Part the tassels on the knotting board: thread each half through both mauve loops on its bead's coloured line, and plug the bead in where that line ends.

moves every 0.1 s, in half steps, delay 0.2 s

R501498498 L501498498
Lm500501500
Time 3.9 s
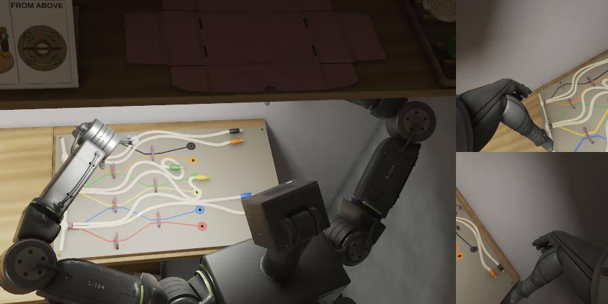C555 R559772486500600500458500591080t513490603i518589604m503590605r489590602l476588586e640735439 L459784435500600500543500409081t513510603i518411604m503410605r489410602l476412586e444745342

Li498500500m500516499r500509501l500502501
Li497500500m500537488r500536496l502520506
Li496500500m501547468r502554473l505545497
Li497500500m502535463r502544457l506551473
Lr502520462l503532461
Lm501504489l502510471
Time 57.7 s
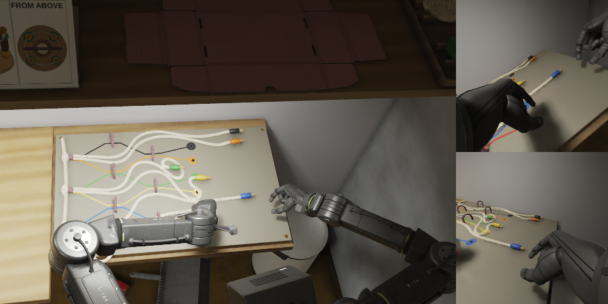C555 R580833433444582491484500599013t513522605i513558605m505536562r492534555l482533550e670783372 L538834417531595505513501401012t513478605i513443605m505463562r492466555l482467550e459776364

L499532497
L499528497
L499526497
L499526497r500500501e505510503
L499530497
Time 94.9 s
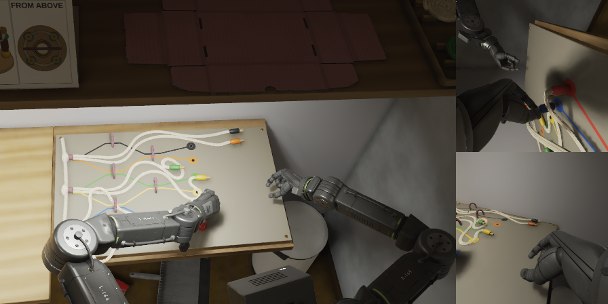C555 R579833446443582490483500599012t513522605i513557606m506536562r492533555l482533550e664782379 L530834432478570568405500470000t513467606i513453606m506462555r492465549l482466544e457770362

L498516499t501485495i502514495
Lt501488496i502512496
Lm500500501
Lr500500501l500500501
Lm500501502
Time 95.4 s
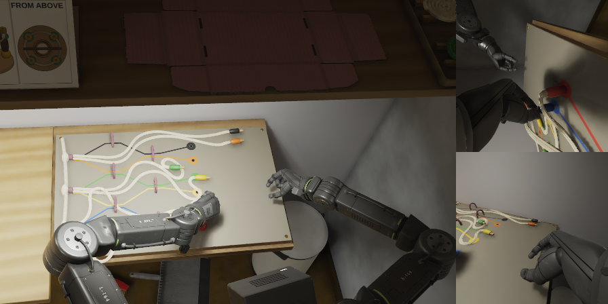C555 R579833445443582490483500599012t513522605i513557606m506536562r492533555l482533550e664782379 L530836431478569569405500470000t511467605i513452606m506462554r492465549l482466544e458772363

Lr500500502
L497504498t502491497i502511497l500500501
L498494496t502499499i501503499m500500503r500501502l501501502
L500486491498500499500t502508499i500494499m500500505r500501504l500501502
L504480481498498499500t502510499i499490499m500500505r500500503
L507474476496490495500t501510499i499489498r500500502l500500501
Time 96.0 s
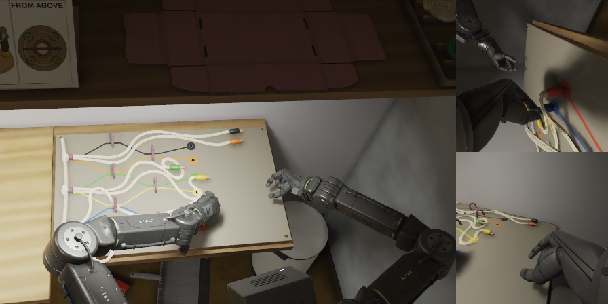C555 R579834446443582490483500599012t513522605i513557606m506536562r492533555l482533550e664782379 L530835431478570568405500470000t512470605i514452607m506463559r492466552l482466547e457772363

L510472478489478491500t500506500i499493499r500500502l500500501
L510472487485468487500i500498500l500500501
L510476494481460485500l500500501
L507478500479458484500l500500501e528482516
L506480501478456483500l500500501
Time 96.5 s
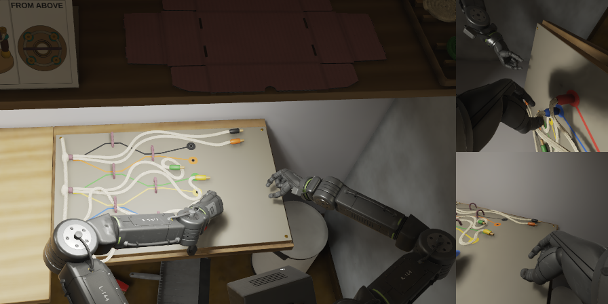C555 R579833446443582490483500599012t513522605i513557606m506536562r492533555l482533550e664782379 L531830428474576559411504456013t513479604i513443605m506463562r492466555l482467548e459769363

L506478501479458481500r500501500
L506480501480458482500
L505480503480458482500l501501501
L505484503481458480500
L505486503481458477500
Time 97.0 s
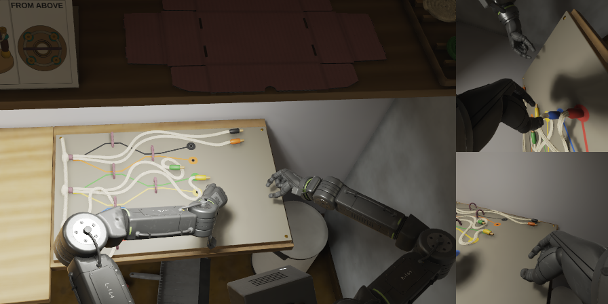C555 R579833446443582490483500599012t513522605i513557606m506536562r492533555l482533550e664782379 L533827428469587538428505430013t513479605i513443605m506463562r492467555l482467549e464766366

L503490502482458476500
L502492504483460474500
L501496503484460472500e506512506
L501500503486462471500
L502502501487462470500
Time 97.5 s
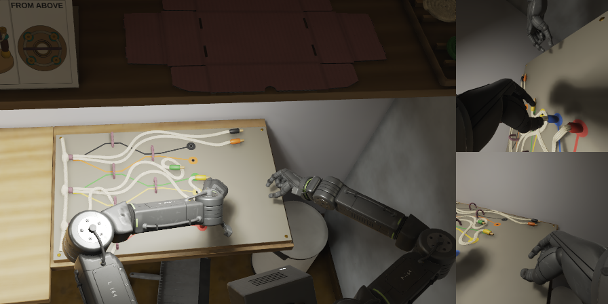C555 R579833446443582490483500599012t513522605i513557606m506536562r492533555l482533550e664782379 L534825429477596518453505412013t513479605i513443605m506463562r492467555l482467550e466768368

L500506500488464468500
L499510502489464466500
L497512501490464465500
L498516499493466464500e487534495
L498518499494466462500e485536494
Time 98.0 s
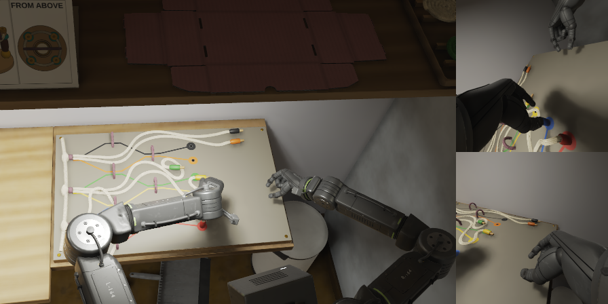C555 R579834446443582490483500599012t513522605i513557606m506536562r492533555l482533550e664782379 L535827429498600506481505402013t513479605i513443605m506463562r492467555l482468550e465773368

L498520499494466462500e486534492
L498522499494466462500
L500524500494466462500
L499530497497470466500
L499534497497476473500
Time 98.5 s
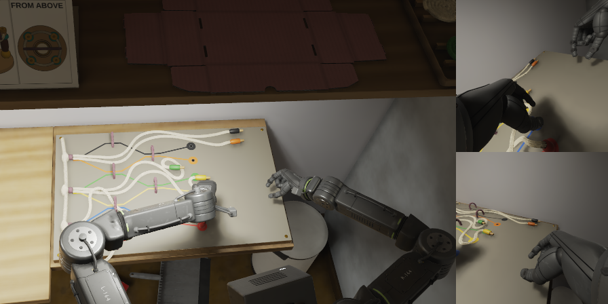C555 R579834446443582490483500599012t513522605i513557606m506536562r492533555l482533550e664782379 L536831429521598504503503400013t513479605i513443605m506463562r492467555l482467550e462780366

L499536497498482480500
L499538497
L499536497
L499530497
L499524497
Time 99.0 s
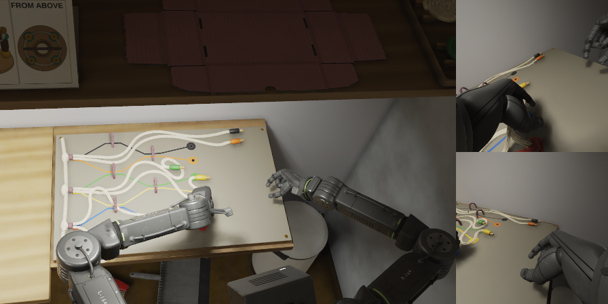C555 R579833446443582490483500599012t513522605i513557606m506536562r492533555l482533550e664782379 L536838429534594506516500401013t513479605i513443605m506463562r492467555l482468550e460788364

L498526499r500499501
L498530499m499500501
L498534499m499500502
L498528499r499499502
hold
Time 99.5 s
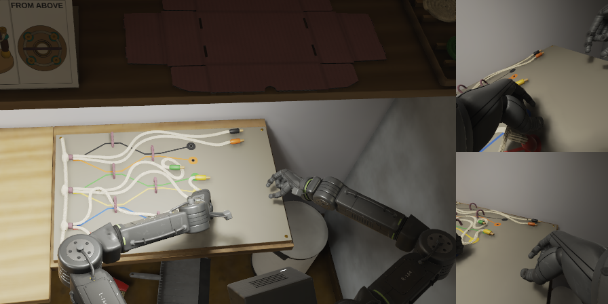C555 R579833445443582490483500599012t513522605i513557606m506536562r492533555l482533550e664782380 L536842430533594507516501401013t513479605i513443605m505464562r492466554l482468550e461790364

L499522497r500499503
Lm500499501
Lr500499504
R497500501
L499518497
L499500497r500500504
L499478497m501499501r500500504e494484499
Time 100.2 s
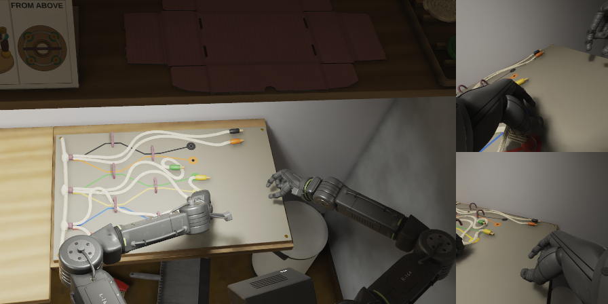C555 R579833445443582491483500599012t513522605i513557606m506536562r492533555l482533550e664782380 L536842430532595507516502401013t513479605i513443605m505463562r491466554l482468550e461791364

L496448502499502495500e489466499
L489424512500504491500e484458496
L471414534502506485500r500500502e476462489
L457426556501508478500m500501499r500500499e476472486
L442450577501510473500
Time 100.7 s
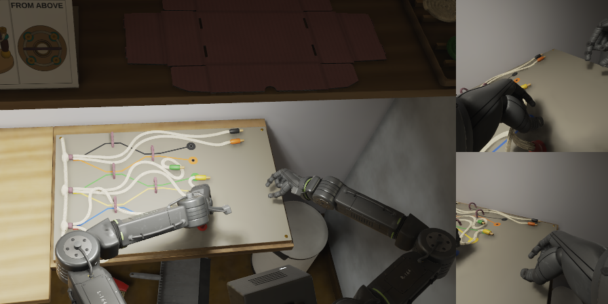C555 R579834446443582490483500599012t513522605i513557606m506536562r492533555l482533550e664782379 L534833432536593506515500401014t513479605i513443605m506463563r491466558l482468550e459785363

L435474590504510472500r500500498
L434494596505510475500r500500498
L436510592504508477500
L445516579504506481500
L456518560503504486500
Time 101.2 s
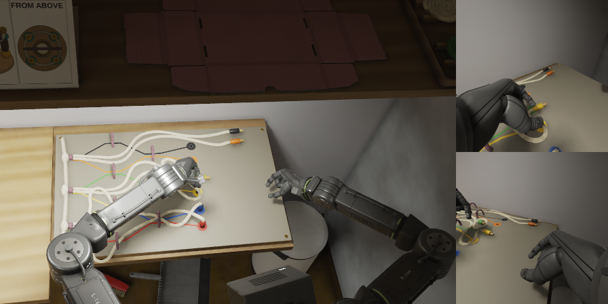C555 R578834446443582490483500599012t513522605i513557606m506536562r492533555l482533550e664782379 L523827449552586503507499400013t513479605i513443605m506463562r491466556l482468550e458786363

L472512537
L486508517502502497500
hold
hold
hold
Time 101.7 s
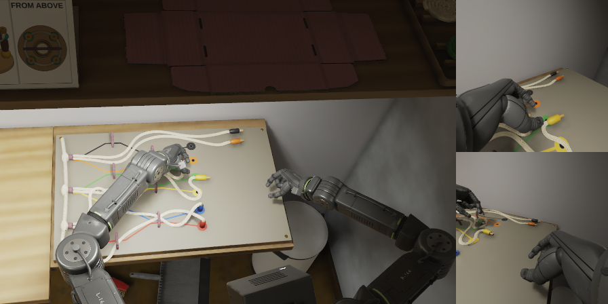C555 R579834446443582490483500599012t513522605i513557606m506536562r492533555l482533550e664782379 L517829458557582503505500400013t513479605i513443605m506463562r491466556l482468550e461790364

hold
L514516496500498500500
L530532496498496499500e518508508
L540546495498494499500e524510511
L540550495498494499500
L530546496500494500500
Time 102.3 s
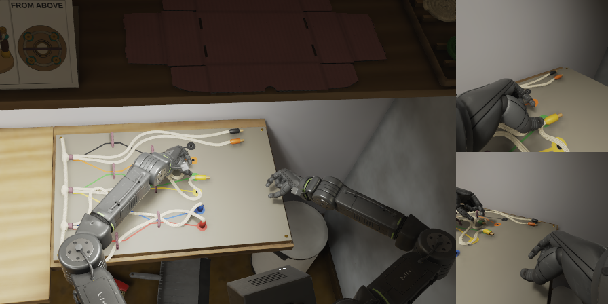C555 R579834446443582490483500599012t513522605i513557606m506536562r492533555l482533550e664782379 L521833458557582504507500400013t513479605i513443605m506463562r491466556l482468550e463791365

L521542496500492500500
L511536497500492500500
L507532495500492500500
L505522496
hold
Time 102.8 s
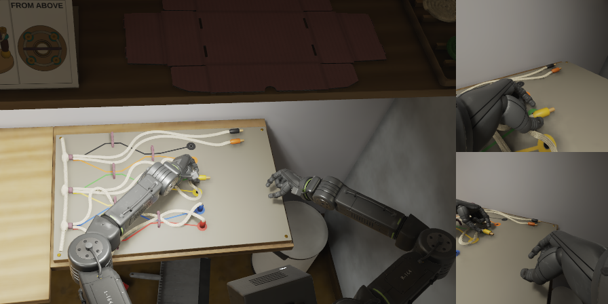C555 R579834446443582490483500599012t513522605i513557606m506536562r492533555l482533550e664782379 L526843458557582506512499401013t513479605i513443605m506463562r491466556l482468550e466794366

hold
Lt500497500i500503500
Lt500495500i500505500
Lt500495500i500505500
Lt499495500i500505500
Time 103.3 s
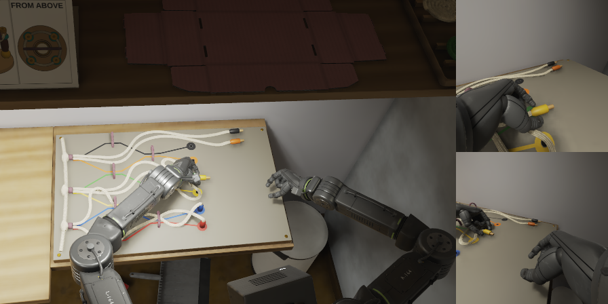C555 R579834446443582490483500599012t513522605i513557606m506536562r492533555l482533550e664782379 L526844457557582507513499401010t513477605i513445605m506464562r491466556l482468550e467795366

Lt499495500i500505500
Lt499499500i500502500
Lt500495498i501506498m499500499r500500499l500499499
Lt500492497i501508497m500500497r500500497l500500498
Lt500493498i501506498
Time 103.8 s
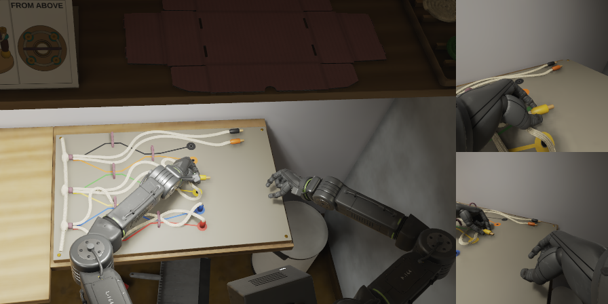C555 R579834446443582490483500599012t513522605i513557606m506536562r492533555l482533550e664782379 L526844457557582507513499401005t513474605i513449606m505463562r491466555l482467549e467795366

Lt500494499m500500497l500500498
Lm500500497r500500498
Ll501499498
Lr500499498l500499499
hold
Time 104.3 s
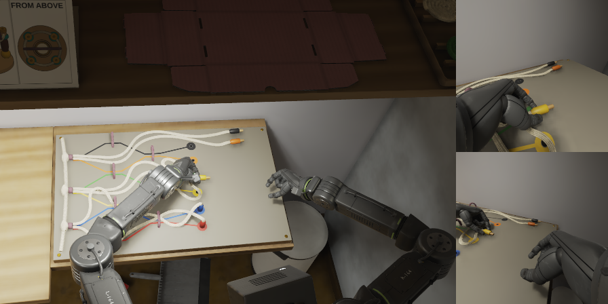C555 R579834446443582490483500599012t513522605i513557606m506536562r492533555l482533550e664782379 L526844457557582507513499401005t513474605i513449605m506463557r492466551l482466546e467795366

hold
L499480497
L497458498
L490434497502498497500
L482416495501498494500
L469398494501498489500e468460488
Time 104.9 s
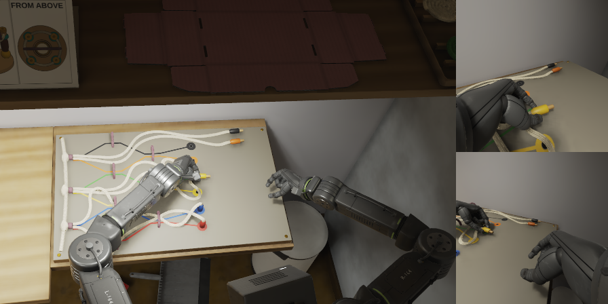C555 R579834446443582490483500599012t513522605i513557606m506536562r492533555l482533550e664782379 L525839458557582507513500401005t513474605i513449605m506463557r492465551l482466546e465793366

L457382494503500486500e460454482
L450372495504500481500t501493498
L447368493504500481500t501492498
L447364493502498480500i501507498m500500499r500500499l501500499
L447364493504498481500t501491498i501508498m500500498
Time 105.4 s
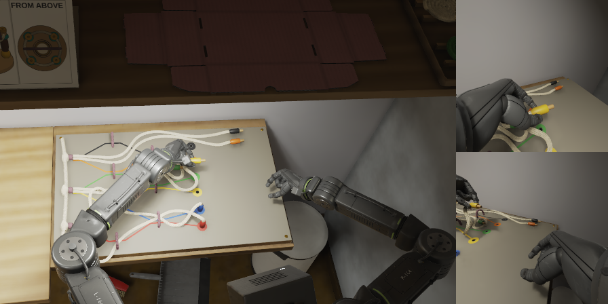C555 R579834446443582490483500599012t513522605i513557606m506536562r492533555l482533550e664782379 L518816457565576509514500401005t513474605i513449605m506463557r492465551l482466546e457785363

L447364493503498479500t501493498i501505499m500500499
Re499500502 L444364493505498480500e481460485
L439368490504498481500
L433372485504496481500t500494498m500500501
L422380476503492483500
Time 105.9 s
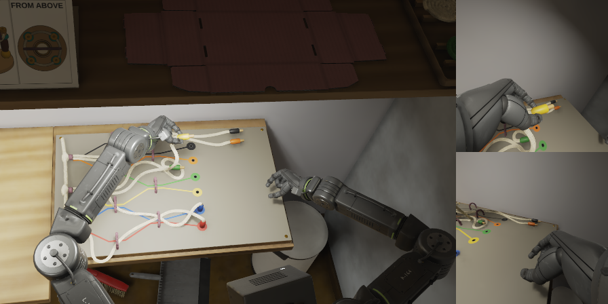C555 R579834446443582490483500599012t513522605i513557606m506536562r492533555l482533550e664782379 L507788456574566512516500401005t513473605i513449606m506463556r492465550l482466545e452777359

L411392470503488483500
L398406460503482486500
L389422453504480489500e450476442
L381436446503476490500
L375450440501474494500
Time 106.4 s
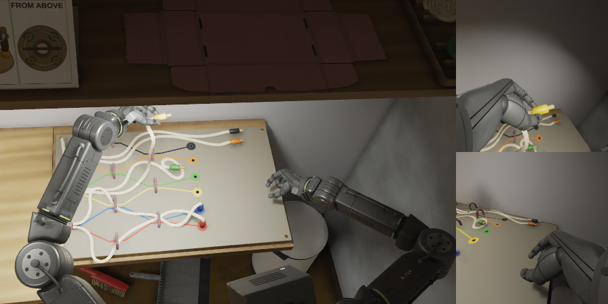C555 R578834446443582490483500599012t513522605i513557606m506536562r492533555l482533550e664782379 L489767451579558521525501403005t513473604i513449606m506463557r492465550l482466545e444771350

L373464436500472496500
L371472436501470498500
L370482437501468498500t502493499i501508498
L369490439498466499500t502494499i501506498e464498422
L371500440497464501500e469498425
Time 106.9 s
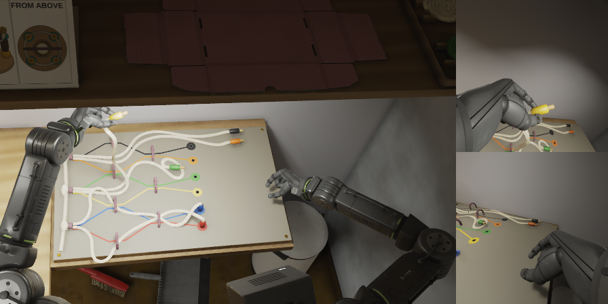C555 R578834446443582490483500599012t513522605i513557606m506536562r492533555l482533550e664782379 L463759439575555537544501410005t513473604i513449606m506463557r492465550l482466545e434769334

L370510442495462504500i500506498e474498425
L371518444494460506500
L371528447492458507500t500494498
L374538451491456508500t500493498i501507498
L377548453488454509500t500491498i501508498m500500499
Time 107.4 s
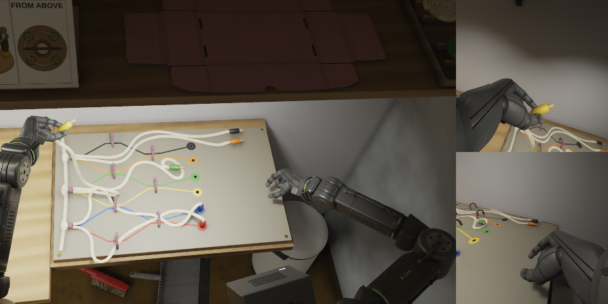C555 R578833445443582490483500599012t513522605i513557606m506536562r492533555l482533550e664782379 L436761428562557554566499425005t514474605i513449605m506463557r492465550l482466545e429770319

L381556458487456511500t501490497m500500498r500499499
L385564460486458513500t501489497i502510497r500499498l500499499
L389572464486460513500i502511496m500500498
L393582469484462512500t501489497i502512496r500499498l500499498
L400594473483466509500m500499498
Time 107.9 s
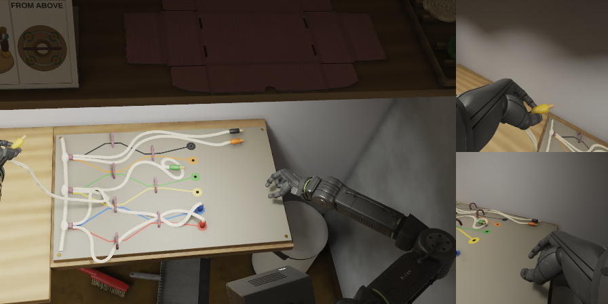C555 R578834445443582490483500599012t513522605i513557606m506536562r492533555l482533550e664782379 L411773420539566564585499448004t514473605i513449606m506463555r492465549l482465544e427772310

L407600477483472509500
L419610481482476508500e502514504
R497498498 L428618484482480508500
R475490495 L446624490483486509500
R448480494 L465630494483494509500
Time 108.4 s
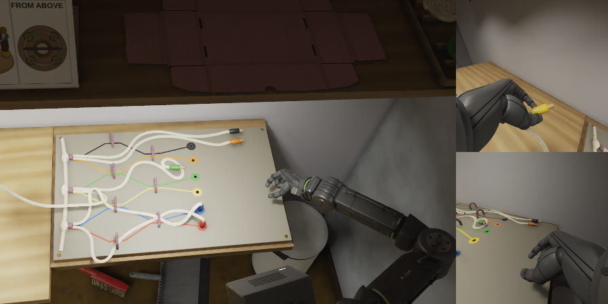C555 R578834446443582490483500599012t513522605i513557606m506536562r492533555l482533550e664782380 L392795416523576561594499466005t514473605i513450605m506462553r492464547l482465543e427776309

R416470489 L500632500487508506500
R396462489e446494559 L532626504491518504500
R382460485 L567608511496532502500t501490497i501509497
R377458485 L589586514499540502500t501493498i501506498e501518498
R374464483 L599564515499546502500m500501502r500501501l500501501
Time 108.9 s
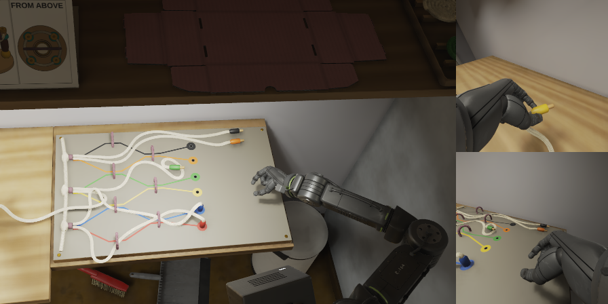C555 R562828444444582490483500599012t513522605i513557606m506536562r492533555l482533550e656782388 L392821416523581554592500461005t514473605i513450605m506462553r492464547l482465543e427782311

R374470483 L601546516500548500500i501507498
R372480482 L599532515500550500500t500491498i501508498
R370488481e394508557 L597522516500552500500t500490497i501509497
R370496481e385508552 L596514518500552500500t501489497i502511497m500499499r500499499l500499499
R370504478e380512544 L594508517500552500500t501489496i502512496
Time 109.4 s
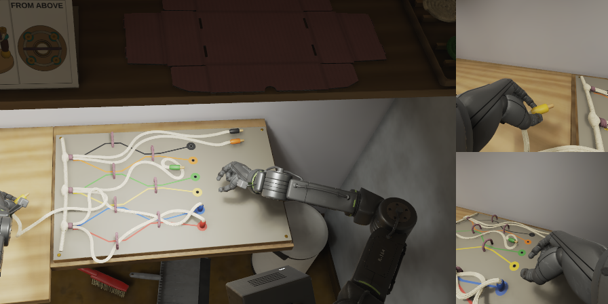C555 R536823441444582490483500599012t513522605i513557606m506536562r492533555l482533550e638782401 L412831419538582543574501433004t513473605i513449606m506463555r492465548l482466544e427784311

R372512478e375514537 L594506517500550500500m500499498
R372514478e373516529 L594504517500550500500
R373520476e373518520 L596506518500550500500
R377522478 L596508518501548498500
R387528479 L592512516501544498500t501490497i502509497
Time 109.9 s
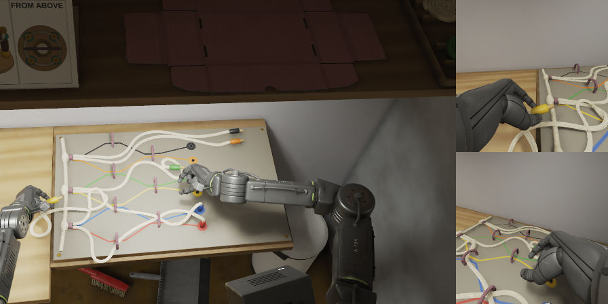C555 R509825437444582490483500599012t513522605i513557606m506536562r492533555l482533550e614784408 L431833423550582527546500411005t513473604i513450606m506462553r492464547l481465543e428787316

R400530482 L586516515500538500500t501489497i502511497
R410536483 L578518512500530500500t501492498i501507498
R417540485e407524486 L575524510500524500500t501494499i500505498m500501502r500500501l501501501
R426540485 L568528509500518500500m500501503r500501502l501501502
R438536488 L560528509500512500500
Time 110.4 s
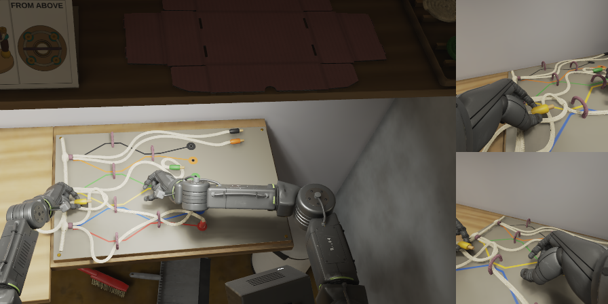C555 R486832433444582490483500599012t513522605i513557606m506536562r492533555l482533550e592790407 L449838426556582512521500402005t514474605i513449606m506463554r492464548l482465544e431791323

R460524493 L541520505m500500502
R481512496 L522510501
hold
Lt499494499i501506499r500500501l500500501
hold
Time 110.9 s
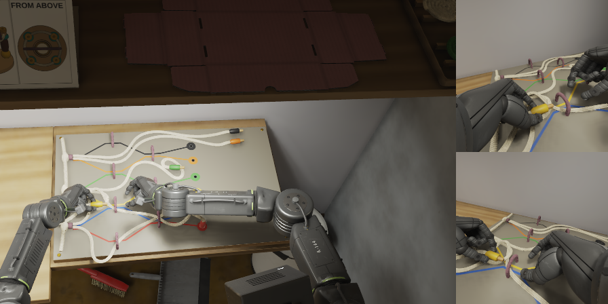C555 R479837431443582490483500599012t513522605i513557606m506536562r492533555l482533550e583792405 L455841427557582510517500401005t514473605i513449605m506463556r492465549l482466545e432793326

L503498499
Li501507498
hold
R506498501 L504498500
hold
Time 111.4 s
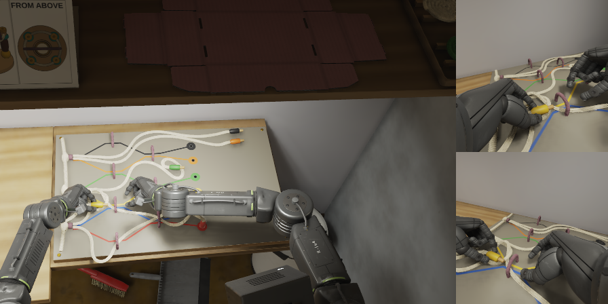C555 R479837431443582490483500599012t513522605i513557606m506536562r492533555l482533550e583792405 L455841427557582510517500401005t512474605i513449606m506463556r492465550l482466546e432793326

hold
L505496499
hold
hold
L503498499
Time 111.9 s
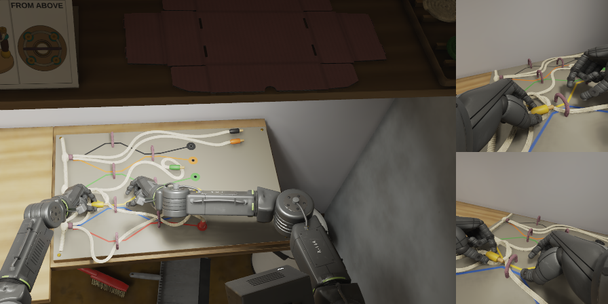C555 R480837432443582490483500599012t513522605i513557606m506536562r492533555l482533550e584792405 L456841427557582510517500401005t512474605i513449606m506463556r492465550l482466546e432793326

R499502497500502500500 L509498500501500498500
R491508495500504500500 L524494502501496494500
R483514493500506500500 L537494503501494489500
R479516493500506500500 L546494503501492489500e501496505
R477516492500508500500 L548496504e503494511
R477516492 L548500504500496496500e504494514
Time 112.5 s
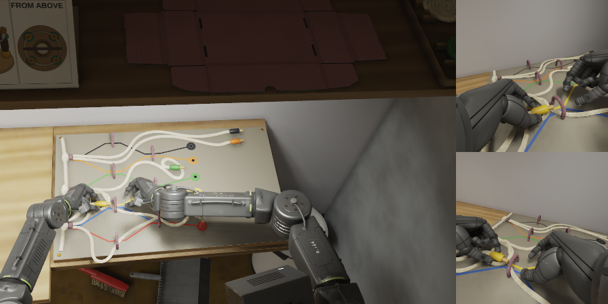C555 R478838431443582492486500599012t513522605i513557606m506536562r492533555l482533550e581794404 L459841428559580511519500402005t512474605i513449606m506463556r492465550l482466546e432793326

R483512493500506500500 L539502504
R490508497
hold
L508500498
Rt501506500i500493500
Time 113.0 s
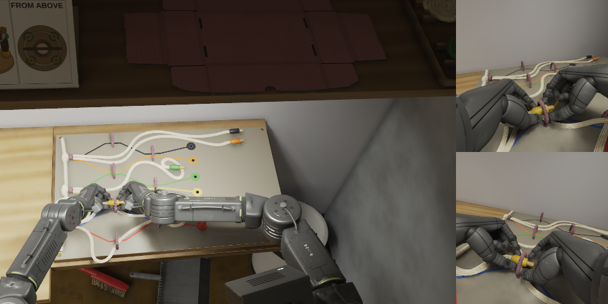C555 R474841430443582494489501599013t512521605i513557606m506536562r492533555l482533550e576795402 L467841429561578513521500402005t512474605i513449606m506463556r492465550l482466546e433792328

L504500498
Ri500492500
Rt501504500i501492500
Rt501502499i501496499
Rt501507498i501492497m500500499r500501499l500500499
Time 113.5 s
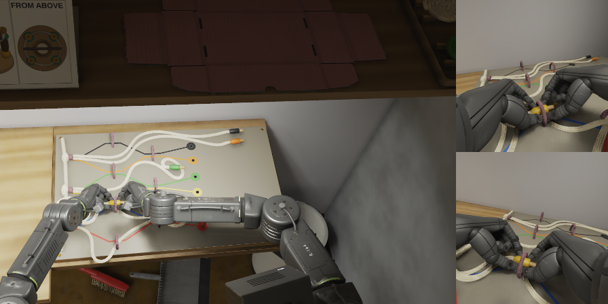C555 R473841430443582494489500599005t512525605i513551606m506536562r492533555l482533550e576796402 L467841429561578513521500402005t512474605i513449606m506463556r492465550l482466546e433792328

Rt501508498i501492497m500500497r500500498l501500498
R502498497t501507498i501495497r500500497
Ri501497498m500500497l501500498
Rm500500498l500500498
Rm500500498r500501498
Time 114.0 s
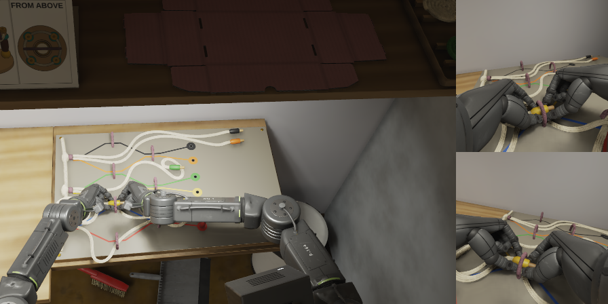C555 R473841430443582494490500599004t512525605i513548607m506536560r492534553l483533548e576796402 L467841429561578513521500402005t512474605i513449606m506463556r492465550l482466546e432792328

Rt501505499i501494498l500501499
Rt500504499i500496498
Rt500501500i500499500r500500501l500500501
Rt500499500i500501500m500500501l500499501
Rt500499500i500501500r500499501
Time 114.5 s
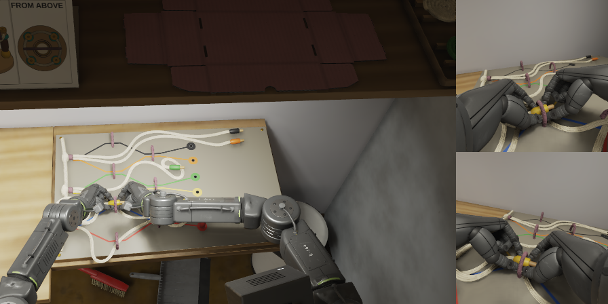C555 R473841430443582494489500599004t512526604i513550606m506536557r492534551l482534547e576796402 L467841429561578513521500402005t512474605i513449606m506463556r492465550l482466546e432792328

Rt500498500i500502500
Rt501497500i500503500
Rt501494500i500507500
Rt501493500m500500502r500500502l500500501
Rt501493500i499504499
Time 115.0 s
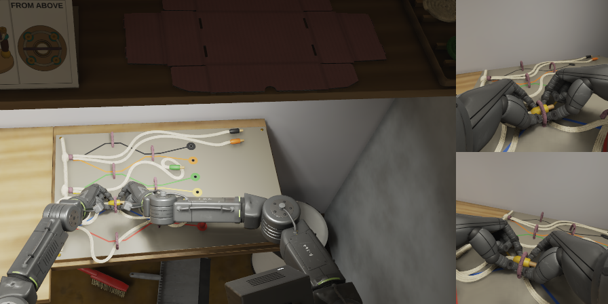C555 R474841430443582494490500599009t511524604i513554606m506537558r492533552l482533548e576796402 L467841429561578513521500402005t512474605i513449606m506463556r492465550l482466546e432792328

Rt501495500i499501499l501500501
R503498499t501498500m500500502r500500501l501500501
Rt501501500i500499500r500500501l500500501
Rl500500501
Rt500502500
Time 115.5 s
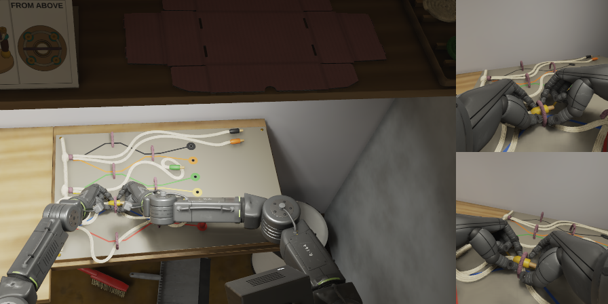C555 R474841430443582494489500599016t512518604i513557605m506536562r492533555l482533550e576796402 L467841429561578513521500402005t512474605i513449606m506463556r492465550l482466546e432792328

Rr500500501
Rt500502500
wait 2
R503498499502500501500 L503500499501500498500
R503500499t500503500i500498500 L503500499502500497500
Rt500504500i500496500
Rt501500500i500496500
Rt501499500i500496500
